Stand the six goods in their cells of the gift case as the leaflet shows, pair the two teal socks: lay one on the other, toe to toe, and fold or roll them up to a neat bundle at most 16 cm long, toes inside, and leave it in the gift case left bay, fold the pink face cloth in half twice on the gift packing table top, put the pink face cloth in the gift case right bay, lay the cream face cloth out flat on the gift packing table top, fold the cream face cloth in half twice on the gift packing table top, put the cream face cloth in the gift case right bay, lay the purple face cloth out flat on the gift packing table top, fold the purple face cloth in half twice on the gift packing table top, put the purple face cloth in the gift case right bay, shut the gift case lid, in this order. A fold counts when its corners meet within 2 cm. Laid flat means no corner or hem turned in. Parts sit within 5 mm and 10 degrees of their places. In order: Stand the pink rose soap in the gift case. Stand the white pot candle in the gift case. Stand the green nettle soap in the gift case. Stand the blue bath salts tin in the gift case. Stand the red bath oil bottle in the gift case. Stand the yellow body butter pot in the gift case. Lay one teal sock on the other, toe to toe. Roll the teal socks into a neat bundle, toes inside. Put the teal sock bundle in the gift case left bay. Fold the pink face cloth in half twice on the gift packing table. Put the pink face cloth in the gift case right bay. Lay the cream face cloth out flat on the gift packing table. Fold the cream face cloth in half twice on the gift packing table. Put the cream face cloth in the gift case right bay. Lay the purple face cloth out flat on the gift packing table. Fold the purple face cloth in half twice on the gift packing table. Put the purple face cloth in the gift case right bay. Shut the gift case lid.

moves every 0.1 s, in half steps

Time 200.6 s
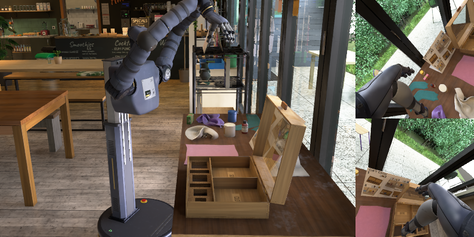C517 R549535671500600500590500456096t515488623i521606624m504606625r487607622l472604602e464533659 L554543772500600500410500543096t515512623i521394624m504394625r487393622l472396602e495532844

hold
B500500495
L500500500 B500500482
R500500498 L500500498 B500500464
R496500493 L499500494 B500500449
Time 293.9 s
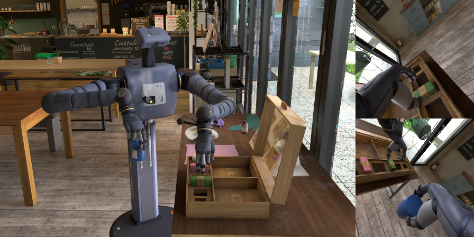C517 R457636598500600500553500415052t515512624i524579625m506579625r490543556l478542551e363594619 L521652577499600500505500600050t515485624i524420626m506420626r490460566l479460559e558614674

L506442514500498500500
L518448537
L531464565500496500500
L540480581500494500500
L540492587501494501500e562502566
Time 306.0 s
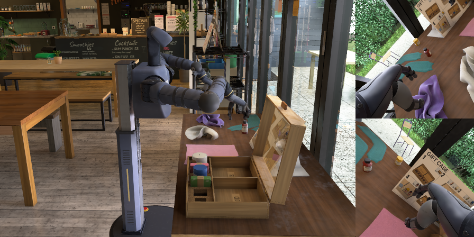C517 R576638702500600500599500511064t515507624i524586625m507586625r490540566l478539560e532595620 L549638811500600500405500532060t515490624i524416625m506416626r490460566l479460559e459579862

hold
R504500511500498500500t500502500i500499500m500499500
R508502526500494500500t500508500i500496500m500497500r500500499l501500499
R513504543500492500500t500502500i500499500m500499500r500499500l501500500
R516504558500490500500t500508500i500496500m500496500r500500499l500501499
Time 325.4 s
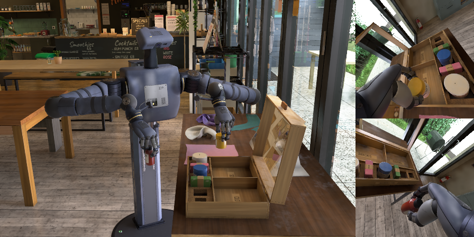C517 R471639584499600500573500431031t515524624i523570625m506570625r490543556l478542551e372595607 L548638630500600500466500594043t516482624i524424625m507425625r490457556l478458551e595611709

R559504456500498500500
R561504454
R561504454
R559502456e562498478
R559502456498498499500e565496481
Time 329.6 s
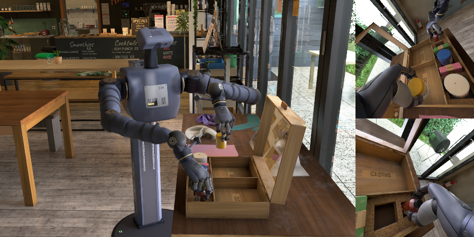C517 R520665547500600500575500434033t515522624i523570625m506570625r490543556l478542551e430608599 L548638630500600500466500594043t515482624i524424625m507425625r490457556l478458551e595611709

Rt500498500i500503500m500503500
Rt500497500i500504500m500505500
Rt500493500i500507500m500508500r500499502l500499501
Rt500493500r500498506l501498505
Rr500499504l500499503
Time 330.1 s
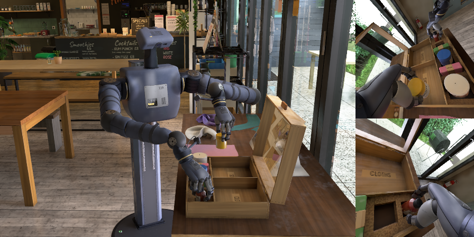C517 R520665546500600500575500434048t514515624i523578625m506578625r490541559l478540554e430609599 L548638630500600500466500594043t515482624i524424625m507425625r490457556l478458551e595611709

Rr500497504l501498506
Rr500499505
Ri501501500
Rl500500502
Rr500500502
Rm500502500r500500501
Lt502486498
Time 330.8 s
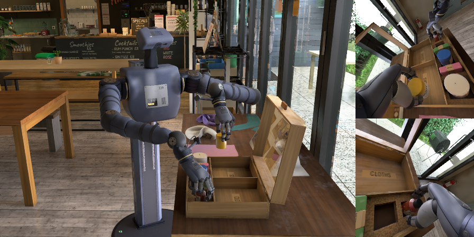C517 R520665547500600500575500434050t514514624i524579625m506579625r490540566l478539559e430608599 L548638630500600500466500594043t515482624i524424625m507425625r490457556l478458551e595611709

R500494500l501500501
R500486500m500501501
R500474500
R499462502m500499500
R499456502
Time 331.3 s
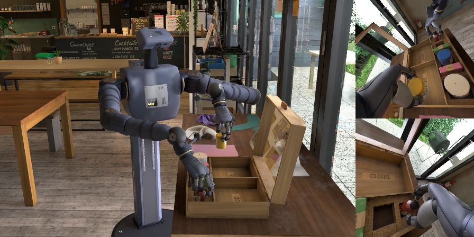C517 R520660547500600500575500434051t514514624i524579625m506580626r490540566l479539560e430606598 L548638630500600500466500594043t516482625i524424625m507425625r490457556l478458551e595611709

R500456500
R500462500
R500474500e496482499
R500484500e498486499
hold
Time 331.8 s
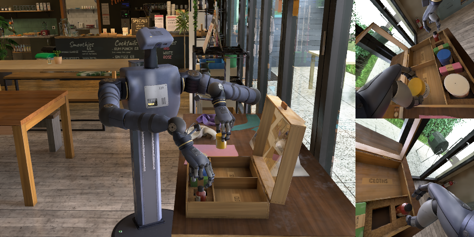C517 R520651547500600500575500434051t514514624i524579625m506580625r490540566l479539560e429602597 L548638630500600500466500594043t516482625i524424625m507425625r490457556l478458551e595611709

hold
hold
R499486502
R496472502
R489454507
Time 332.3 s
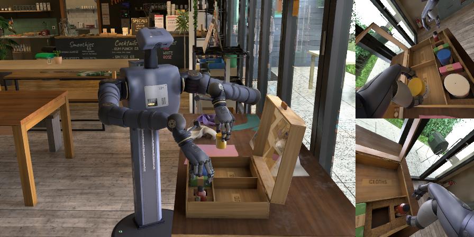C517 R519647547500600500575500433051t514514624i524579625m506580625r490540566l479539560e429600597 L548638630500600500466500594043t516482625i524424625m507425625r490457556l478458551e595611709

R477446515
R452458533500502500500
R428478547e408488492
R417492554500502500500e402490497
R416496556 L498498499
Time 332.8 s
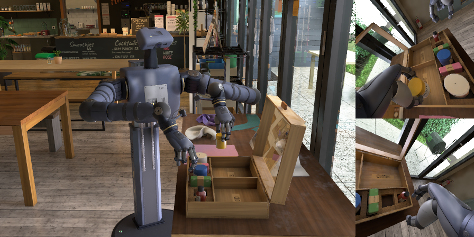C517 R504639558500600499574499432051t514514624i524579625m506580625r490540566l479539560e410596595 L548638630500600500466500594043t516482625i524424625m507425625r490457556l478458551e595611709

R416498556503502500500 L496500492500498500500
R417498554 L492500481500496500500
R417498554502502501500 L487500466500494500500
R416500556502504501500 L481500454500492500500
R416500556e412492532 L477500443500488500500
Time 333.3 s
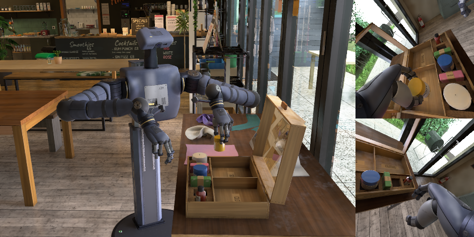C517 R483639571500600499572499430051t514514624i524579625m506580625r490540566l479539560e386596600 L545638623500600500462500593043t516482625i524424625m507425625r490457556l478458551e592613700

R420500554 L473498434500486500500
R431498547502502501500 L472500433498486499500
R443500539 L472500433498488499500
R460500527 L473500432500488500500
R476500517 L473502432500486500500
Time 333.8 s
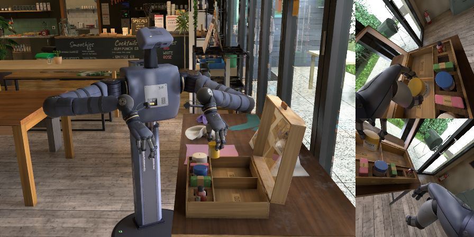C517 R466638583500600499571499429051t514514624i524579625m506580625r490540566l479539560e368595609 L538639605500600501451499587043t516482625i524424625m507425625r490457556l478458551e582614680

R488500508 L473500432498486499500
L473500432498488499500
L473500432500488500500
L473500432500486500500e449484446
L473500434497486500500
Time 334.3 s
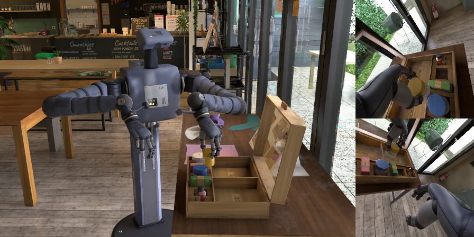C517 R465638584500600500571500430051t514514624i524579625m506580625r490540566l479539560e367595610 L529639584500600501439499580043t516482625i524424625m507425625r490457556l478458551e568611664

L473500434497486500500
L472500433498488499500t500486497
L473500432498488499500
L475512436498488499500
L477526445497488500500
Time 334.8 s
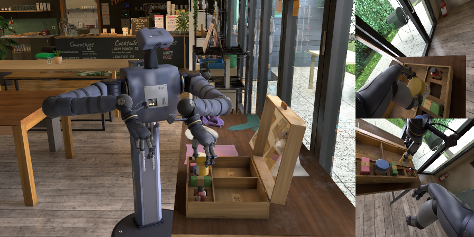C517 R465638584500600500571500430051t514514624i524579625m506580625r490540566l479539560e367595610 L522641566500600501430500572043t515482624i524424625m507425625r490457556l478458551e551608651

L487546466
L496562486
L500562497500500500500
R502500501 L500550500e496516502
L500534500
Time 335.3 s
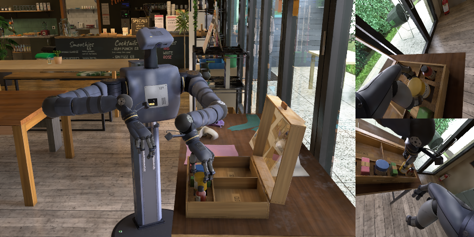C517 R465638584500600500571500430051t514514624i524579625m506580625r490540566l479539560e367595610 L521656563500600501429500570043t515482624i524424625m507425625r490457556l478458551e544613650

L502520501
L502510501
hold
hold
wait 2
L499498502
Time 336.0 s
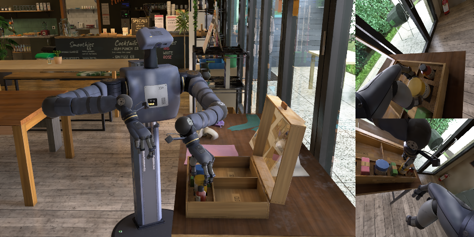C517 R465638584500600500571500430051t514514624i524579625m506580625r490540566l479539560e367595610 L521658563500600500429500570043t515482624i524424625m507425625r490457556l478458551e545614651

L499500502
L499502502498500499500
L497504503
L498506506496500499500
L498510506
